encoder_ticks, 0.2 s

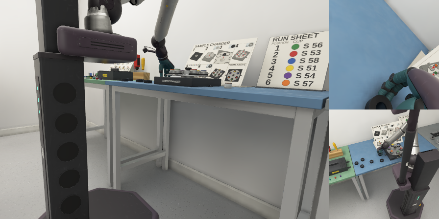R joints 17 54 49 114 57 -31 -83, 505 208 839, 0 0 -100, 91 41 0, 41, tips 15 17 124, 24 74 125, 7 73 125, -10 40 66, -21 39 59. Torso joints 680. Base. Camera -217 -698 861, 62 77 -17, 78 -62 3
2242,2666,2609,3351,2695,1694,1108,41,15,17,124,24,74,125,7,73,125,-10,40,66,-21,39,59,680,0,0,2048

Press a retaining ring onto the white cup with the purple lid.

2255,2619,2621,3358,2759,1717,1065,23,17,46,117,22,60,122,6,61,121,-10,41,63,-21,39,57,680,0,0,2048
